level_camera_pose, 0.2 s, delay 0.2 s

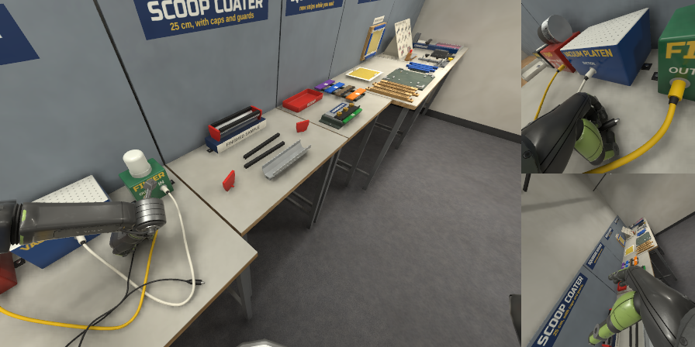R 146 -27 416, -66 19 73, 74 3 67, 96, tips 15 -12 123, 21 106 124, 4 106 125, -13 107 122, -28 104 102. L -369 588 316, -4 98 21, 98 0 18, 13, tips 18 -27 106, 17 -67 107, 6 -44 74, -10 -40 66, -21 -39 60. Base. Camera 1403, 0 69 72, 100 0 0
R536493354434519573574503567096t500500500i500500500m500500500r500500500l500500500 L408647329496598521598500518013t500500500i500500500m500500500r500500500l500500500 B500500500

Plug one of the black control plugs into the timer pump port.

L408647329496598521598500519006t500495500i500504500m499500500
